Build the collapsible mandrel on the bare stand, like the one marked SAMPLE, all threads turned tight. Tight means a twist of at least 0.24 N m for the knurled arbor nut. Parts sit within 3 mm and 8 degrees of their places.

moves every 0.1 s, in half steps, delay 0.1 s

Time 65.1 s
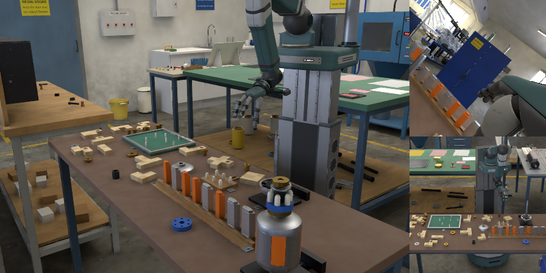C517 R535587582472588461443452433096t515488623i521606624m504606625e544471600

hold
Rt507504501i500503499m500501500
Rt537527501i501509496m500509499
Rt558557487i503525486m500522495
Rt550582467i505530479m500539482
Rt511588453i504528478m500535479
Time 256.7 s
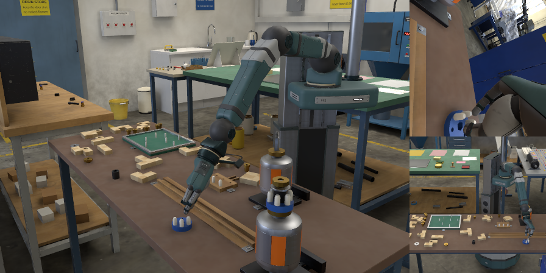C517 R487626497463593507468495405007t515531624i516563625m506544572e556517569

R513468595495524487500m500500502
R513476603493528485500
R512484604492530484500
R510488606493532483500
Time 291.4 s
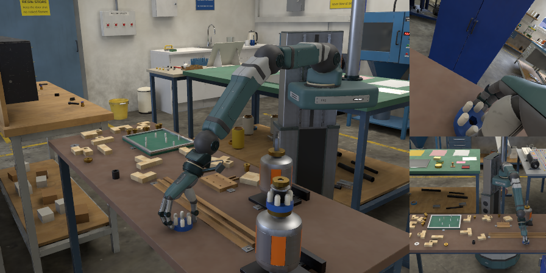C517 R481638497509598481412500453055t515509625i521579625m504579625e551534571

Rt500503500
Rm500499500
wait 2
R501500498505492503500
R500500497511484505500
R501500496514480508500
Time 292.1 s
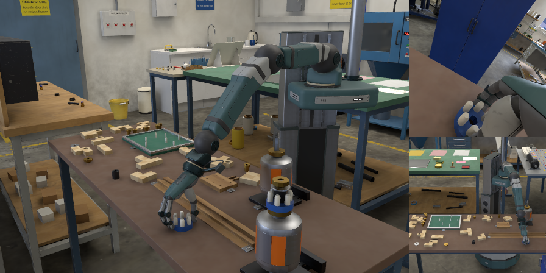C517 R481638497509598483413499452054t515510625i521579626m504579626e551534571

R502500497513478509500
R502500497512478511500
R504502498513478509500
R504502498511480508500
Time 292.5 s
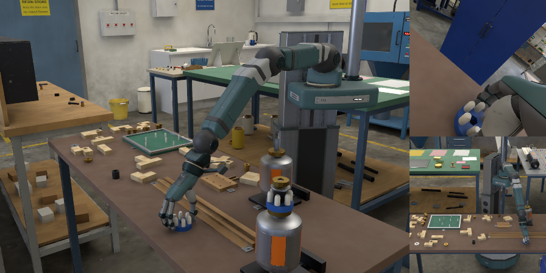C517 R481638496504600494421499438054t515510625i521579626m504579626e551535570

R502500497509482509500
R501500498507486507500
R501500498504490505500
R501500498503496502500
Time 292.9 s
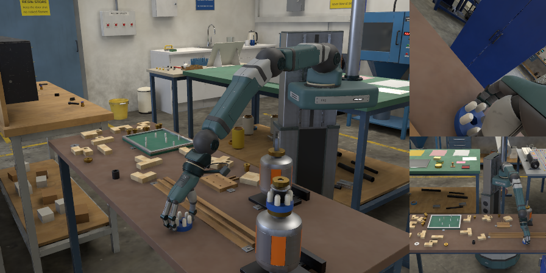C517 R481638496498600501430500429054t515510625i521579626m504579626e552536570

hold
R500502500500500500500
hold
R502500501t500504500i500497500m500498500
Rt500510499i500494499m500497499
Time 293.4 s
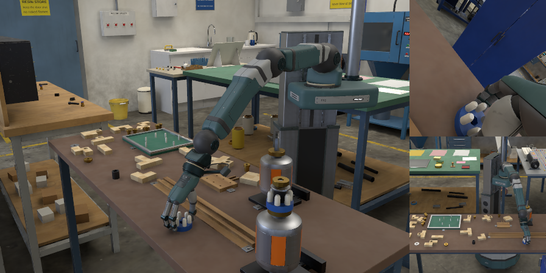C517 R481638496497600502431500427054t515510625i521579626m504579626e552536570

Rt501517498i500489498m500494498
Rt501519497i499488498m500494498
Rt501520497i499487498m500492498
Ri499487498m500492499
hold
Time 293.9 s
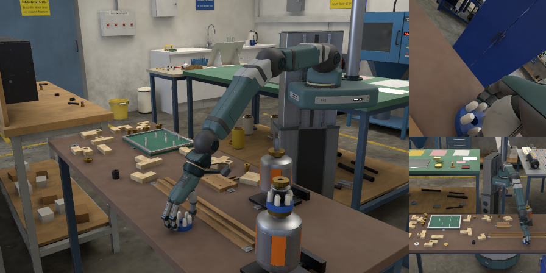C517 R481638496497600502431500427051t515512624i521578625m504578625e552536570

R500496500
R500484500
R502466501
R507440505
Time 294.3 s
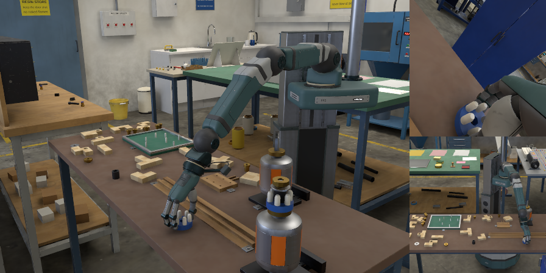C517 R481636496497600502431500427051t515512624i521578625m504578625e552535570

R516420509500498500500
R531408515
R544406521501498498500
R553410528501496498500
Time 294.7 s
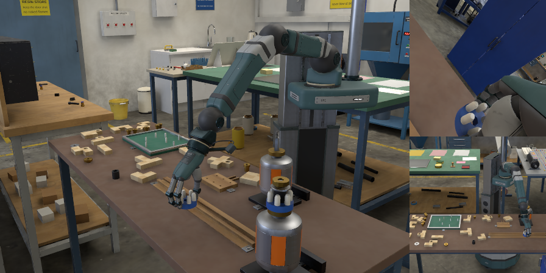C517 R486620499497600502432499427051t515512624i521578625m504578625e554518571

R561416531
R569424534501496498500
R572428537501496498500
R576432537501494498500
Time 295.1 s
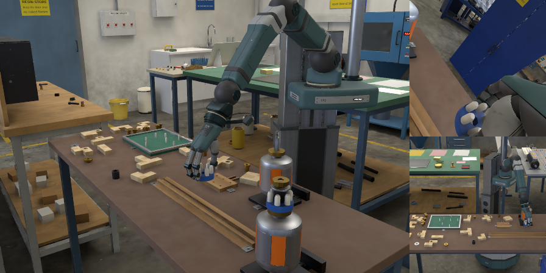C517 R499602505497600502434499425051t515512624i521578625m504578625e562495576

R580436540501494498500
R581440541501494498500
R583442542501494498500
R583444542501492498500
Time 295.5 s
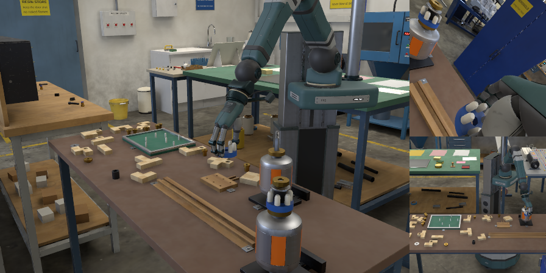C517 R516589514497600501437499422051t515512624i521578625m504578625e574478585

R584446540501492498500
R586448542501492498500
R587450543501492498500
R590456542501490498500
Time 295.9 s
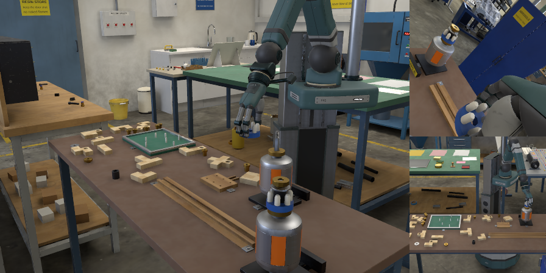C517 R534578523497600501442499419051t515512624i521578625m504578625e587465596

R586466542501490498500
R572482534501490498500
R554500524501492498500
R534514514
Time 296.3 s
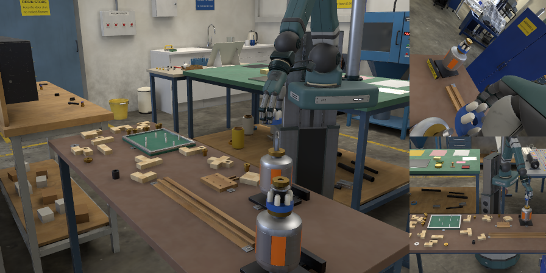C517 R550572531496600501448499415051t515512624i521578625m504578625e598458608

R515518506
R506516499
R501512498
R501506498
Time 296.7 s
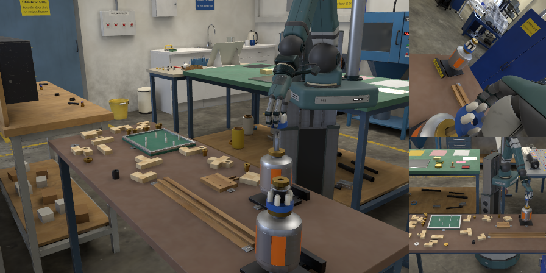C517 R553575533497600501448500414051t515512624i521578625m504578625e599457608

hold
hold
Rt500519497m501492498
R500500500
R500508500500498503500
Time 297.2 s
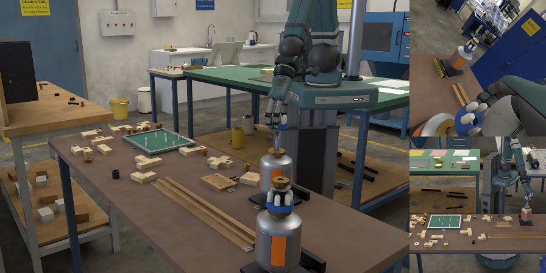C517 R554576533497600501449500414051t515512624i521578625m504578625e599458608

R499518502500496503500
R500522500
R500522500
R502524501
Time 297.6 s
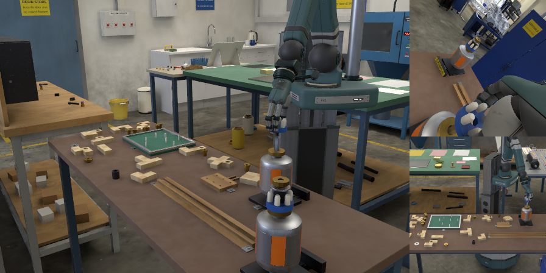C517 R553578533496600502450499413051t515511624i521578625m504578625e597459606

R500526500
R500522500
R500516500
R500516500
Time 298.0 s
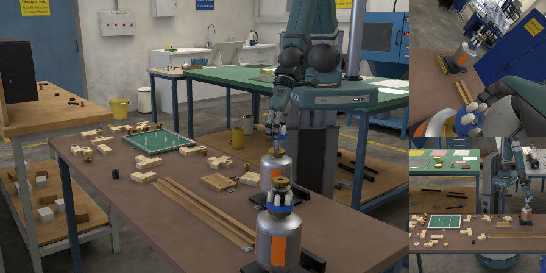C517 R553584533496600502450499413051t515511624i521578625m504578625e595460602

R500518500
R500526500
R500530500
R499530502
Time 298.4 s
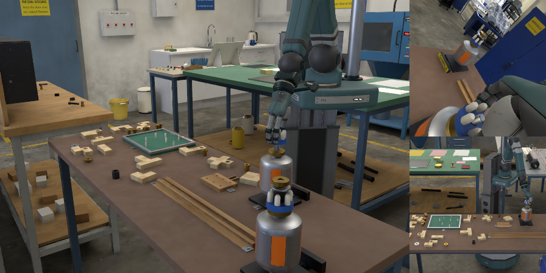C517 R553589533496600502450499413051t514511624i521578625m504578625e593462598

R500522500
R502516501
R500510500
hold
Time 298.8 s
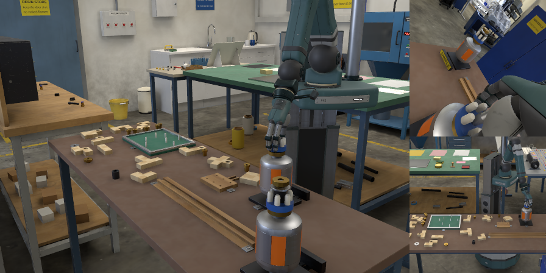C517 R553594533496600501450499413051t514511624i521578625m504578625e590464595

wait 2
Rt501515499i499491499m500495499
Rt500505500i500497500m500498500
Rt500499500i500501500m500501500
Rt500497500i500503500m500503500
Rt500495500i500505500m500505500
Rt500493500i500509500m500510500
